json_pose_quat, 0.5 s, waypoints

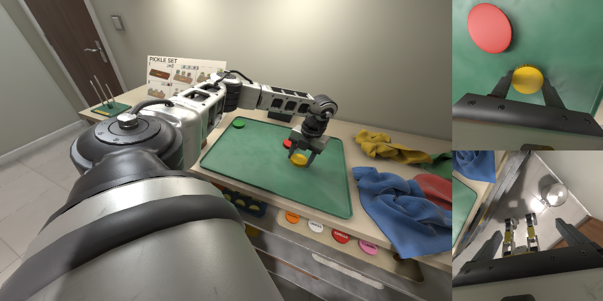R 372 -156 316, 0 0 -100, 0 -100 0, 110. L 517 322 19, -1 0 -100, 31 -95 0, 58. Base. Head 63 42. Camera 79 74 439, 34 66 -67, 89 -46 0
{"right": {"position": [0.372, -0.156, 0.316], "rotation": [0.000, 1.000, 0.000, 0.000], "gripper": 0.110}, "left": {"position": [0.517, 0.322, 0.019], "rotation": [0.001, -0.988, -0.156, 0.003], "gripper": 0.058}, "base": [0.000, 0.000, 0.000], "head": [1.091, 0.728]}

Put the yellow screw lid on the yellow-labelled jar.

{"right": {"position": [0.372, -0.155, 0.316]}, "left": {"position": [0.505, 0.334, 0.039], "rotation": [-0.002, -0.988, -0.154, -0.001], "gripper": 0.047}, "head": [1.073, 0.725]}
